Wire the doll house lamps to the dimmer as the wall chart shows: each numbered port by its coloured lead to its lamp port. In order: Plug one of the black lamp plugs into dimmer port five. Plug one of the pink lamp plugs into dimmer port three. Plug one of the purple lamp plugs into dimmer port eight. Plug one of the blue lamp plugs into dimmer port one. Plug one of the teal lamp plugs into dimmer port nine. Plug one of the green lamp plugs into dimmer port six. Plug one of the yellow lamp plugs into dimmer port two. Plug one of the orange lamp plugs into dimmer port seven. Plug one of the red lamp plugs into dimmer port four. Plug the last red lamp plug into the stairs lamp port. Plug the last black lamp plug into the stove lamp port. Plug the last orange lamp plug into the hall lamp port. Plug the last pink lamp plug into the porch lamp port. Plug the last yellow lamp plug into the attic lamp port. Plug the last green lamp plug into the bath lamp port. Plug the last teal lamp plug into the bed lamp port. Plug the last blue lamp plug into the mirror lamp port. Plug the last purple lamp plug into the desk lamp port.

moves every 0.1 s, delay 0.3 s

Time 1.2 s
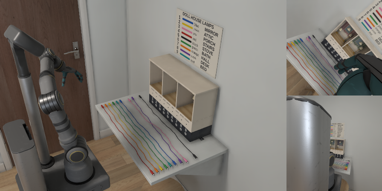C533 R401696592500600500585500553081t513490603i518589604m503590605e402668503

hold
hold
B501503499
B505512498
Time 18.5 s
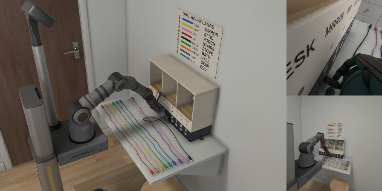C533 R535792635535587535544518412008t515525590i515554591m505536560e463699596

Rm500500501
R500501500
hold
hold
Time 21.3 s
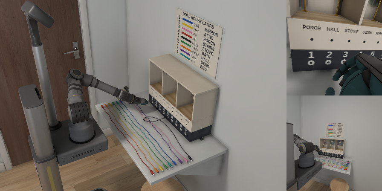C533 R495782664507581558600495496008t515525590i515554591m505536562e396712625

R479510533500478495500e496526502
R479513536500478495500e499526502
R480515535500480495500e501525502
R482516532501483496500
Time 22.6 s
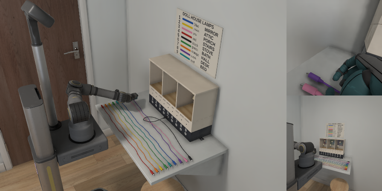C533 R479790689488582556586481547008t515525590i515554591m505536562e394729627

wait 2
R494505510
R488511519e497505499
R487517520e496511498
R490519513499500501500e499512499
R493514505497500505500
R494509500495500509500
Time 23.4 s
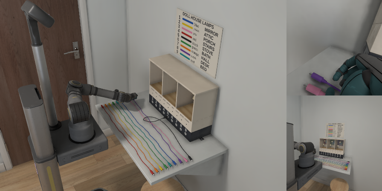C533 R476792693488582556586481547008t515525590i515554591m505536562e394731626

R495505498494500512500
R497504497493500513500
hold
R499501499497500505500
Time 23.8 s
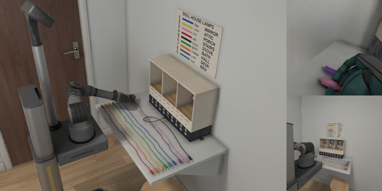C533 R473797695482583553587489547008t515525590i515554591m505536562e396728627

Rt499498501
Ri499501500
Rt499498501
hold
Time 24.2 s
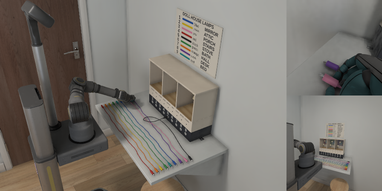C533 R472798694474583549588500547007t515525590i515554591m505536562e400724628

R501501499t499499501i499500501
Rt500504501i500496501
hold
Rt500504500i501495500
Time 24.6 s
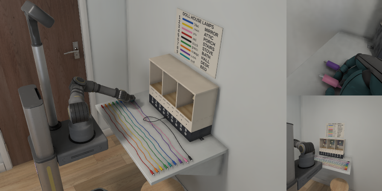C533 R472798694474583548588500547008t515524590i515555591m505536562e400724628

Ri501495500
Ri501495500
Rt499499499i500498499
Rt500506496i501493495m500500498
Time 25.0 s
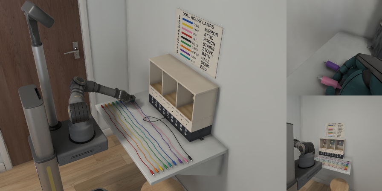C533 R472798694474583548588500547003t515528591i515551592m505536562e400724628

Rt501513493i502488492m500500497
R501494499500501500500t502515492i503486491
R502480498500503500500i502487493m500500497e495487498
R503465497500508501500t501510496i501491496e490475495
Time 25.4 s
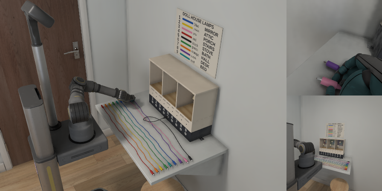C533 R472798694474583548588500548001t515528589i516548590m505536561e400724628

R504455494499515501500t501506498i501494498m500500497e492457491
R506452492499520502500e500438485
R507452491498523503500t501508496i500492496m500500497e513426478
R508462487497522503500t501510495i500490494e535422471
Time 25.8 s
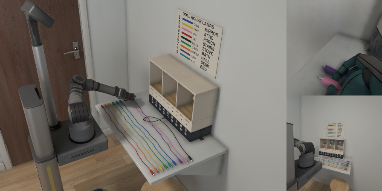C533 R473789693477583550592501540001t515529590i517548591m505536558e397716626

R508467491499518501500t501512494i501489493m500500498e556426464
R508470494501514500500t502513493i502487492m500501498e563440461
R507470495502512500500t502515491i503486491
R508478486499514502500t502513493i502488493
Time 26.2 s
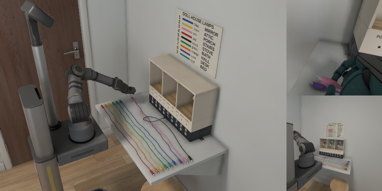C533 R475777690487584552599505516001t515529590i516548591m505536555e407691618

R511484479498518503500t501508496i501492496m500501498
R516490474499521503500t501506498i501494497
R520496470500523503500m500500499
R522500467500523503500
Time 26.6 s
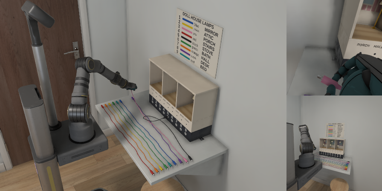C533 R478767687496584555600506500001t515529589i516547591m505537553e420679607

R523503465500523503500
R524504465500523503500
R523505465500524503500
R523504466500524503500
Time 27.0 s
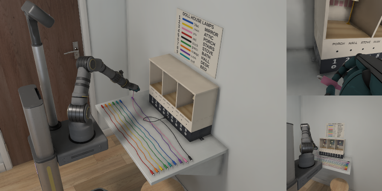C533 R485766677507584554596509473002t516528590i516548591m505538552e421677605

R523504466500524503500
R525506467500523502500
R526510469500523502500
R529518474500522502500
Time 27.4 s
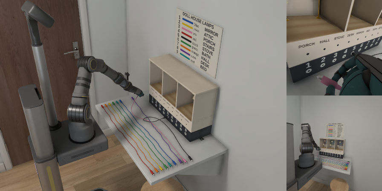C533 R494768664520584551584513447002t516528590i516548591m505538552e423677605

R531526481501521503500
R532534489501518502500
R530538496501515502500t500508496i501492496m500500501
R528538501501512501500t501510495i502491495
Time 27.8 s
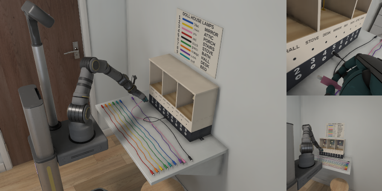C533 R505773653531585543563515424002t516528590i516548591m505538552e428682608

R525536503501510501500t501512494i502489494
R521527504t501513493i502488492
R516516504501503500500t502515492i501486491
R510506503i501486490
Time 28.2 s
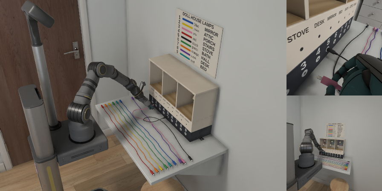C533 R514785653536585538550517415001t515529590i517548591m505538553e437695615

Rt502511495i501490494m500500499
Rt502506497i501494497
Rt501506497
hold
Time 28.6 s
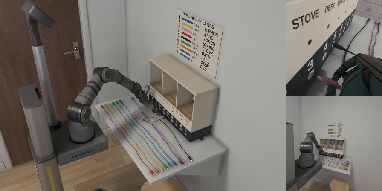C533 R519791654537585537547518413001t515529590i516547591m505538553e440701617

hold
hold
hold
hold
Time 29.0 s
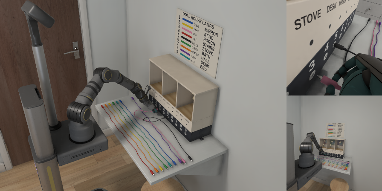C533 R519791654537585538547518413002t516528590i516547591m505538552e440701617

R503502501499502502500
R504504503498504503500
R506504503498504503500
R506502503499503502500
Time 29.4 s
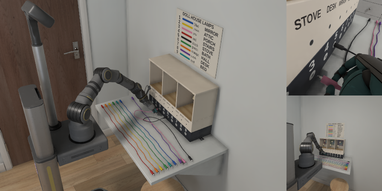C533 R519791654537585538547518413002t516528590i516547591m505538552e441701617

R506500503
R506500502
hold
Rt500508497i501493496m500500501
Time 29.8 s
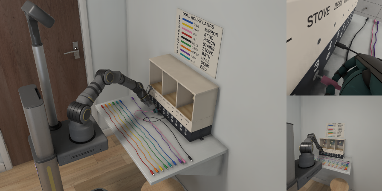C533 R521792656536587534542517411002t516528590i516547591m505538552e444705617

Rt501509496i501491495
Rt502511495i502490494
Rt502512494i502488493
Rt502514493i503487491
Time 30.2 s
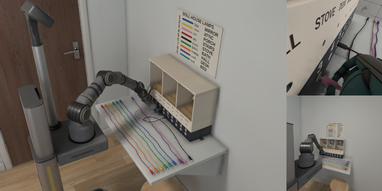C533 R522792656536587534542517411001t515529590i515548591m505538552e444706617

R502499501t503515492i503485490
R502497501t502516491i502484489
R503496502500501500500i503484490
R505497502
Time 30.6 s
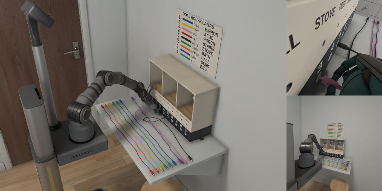C533 R522792656536587534542517411001t515529590i516547591m505538553e444706617

R506498503
R508499504
R508499504
R509499504
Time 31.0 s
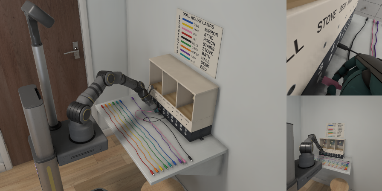C533 R522792656536587534541517410000t514529589i516547591m505538553e445706617

R508498505
hold
R503499502t505516492
R500499500
